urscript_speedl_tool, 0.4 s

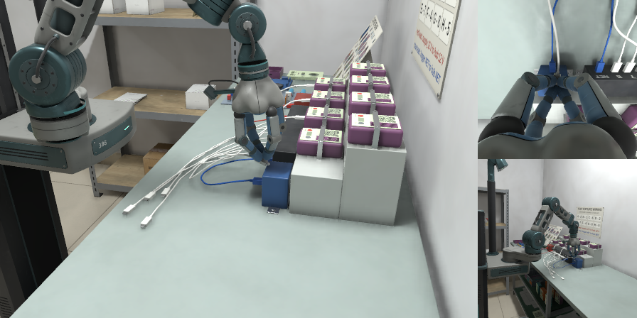R 50 368 800, 13 99 -3, 85 -10 52, 6, tips 0 -15 159, 13 0 158, 0 10 157, -9 0 158. Base. Camera 1276, 0 44 90, 100 1 0

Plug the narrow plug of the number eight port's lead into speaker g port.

speedl(in_tool([-0.002, 0.002, 0.025, 0.00, 0.00, 0.00]), a=5)
rq_move(255)
set_thumb([0.000, -0.011, 0.006])
set_index([0.018, 0.000, 0.010])
set_middle([0.000, 0.017, 0.010])
set_ring([-0.017, 0.000, 0.011])
set_base([0.000, 0.000, 0.000])
